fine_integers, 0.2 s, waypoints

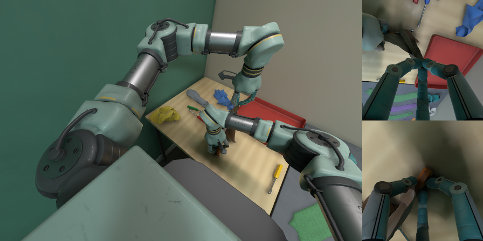R 422 92 19, 11 -28 -95, -36 88 -30, 20, tips 0 -20 147, 13 9 145, -16 9 146. L 548 114 235, 17 -1 -98, 72 69 12, 2, tips 0 8 148, 7 -5 147, -9 -5 147. Base. Camera 86 51 590, 49 41 -77, 64 -77 0
42187,9197,1865,-5857,29961,-4606,2007,0,-1993,14687,1324,882,14529,-1573,929,14559,54818,11376,23549,11808,27329,928,246,0,800,14808,742,-497,14741,-941,-520,14651,0,0,0

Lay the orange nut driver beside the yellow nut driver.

42193,9186,1790,-5859,29961,-4600,0,0,-392,13888,-276,-118,13529,127,-71,13559,54821,11367,23560,11807,27328,923,0,0,-596,14037,-788,451,13773,476,285,13813,6,6,0
